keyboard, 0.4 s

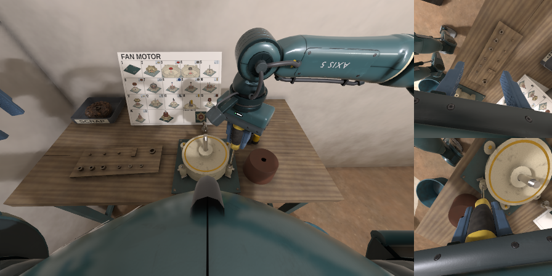R 78 300 244, 1 100 0, -81 1 59, 29. L -389 194 206, 0 100 1, -33 -1 94, 62. Base. Head 0 50. Camera 492, 0 77 64, 100 0 0

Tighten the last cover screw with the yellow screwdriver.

R> a2 q50 x28
